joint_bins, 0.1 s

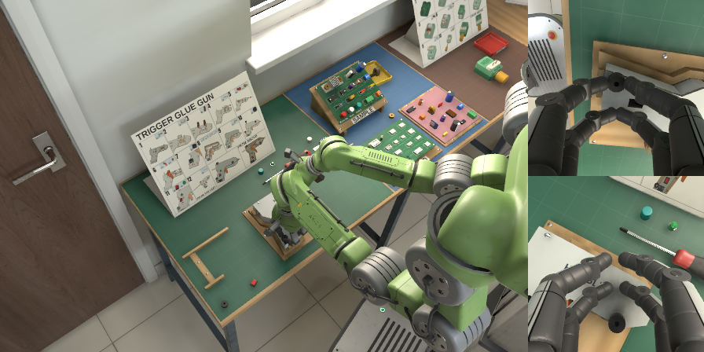R joints -16 -23 64 49 17 -69 111, 574 -58 818, 52 13 -85, 25 -97 1, 6, tips 18 -11 147, 18 10 146, -18 11 147, -18 -11 146. L joints -15 -20 71 42 41 -112 -137, 465 79 811, -1 -7 -100, 99 -15 0, 14, tips 19 15 146, 18 -15 146, -18 -5 143, -18 6 143. Torso joints 736. Base. Camera 122 643 2009, 36 -46 -81, -80 -61 0

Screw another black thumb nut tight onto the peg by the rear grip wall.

128 128 128 128 128 128 128 11 128 128 128 128 128 128 128 128 128 128 128 128 128 129 127 129 129 126 118 0 128 127 127 128 130 127 128 129 128 128 127 127 128 128 128 128
